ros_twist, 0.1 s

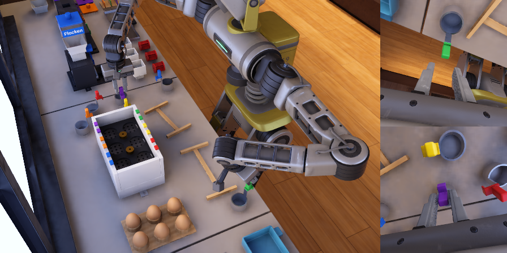R 395 -273 91, 0 0 -100, 100 -4 0, 23. L 179 326 142, -49 -10 -87, 20 -98 0, 33. Base. Camera 629 900 1070, -29 -64 -71, -91 41 0

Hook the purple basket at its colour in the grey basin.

right_twist: {linear: {x: 0.000, y: 0.000, z: 0.000}, angular: {x: 0.03, y: -0.02, z: 0.00}}
right_gripper: {position: 0.000}
left_twist: {linear: {x: 0.000, y: 0.000, z: 0.000}, angular: {x: 0.00, y: 0.00, z: 0.00}}
left_gripper: {position: 0.033}
cmd_vel: {linear: {x: 0.000, y: 0.000}, angular: {z: 0.00}}
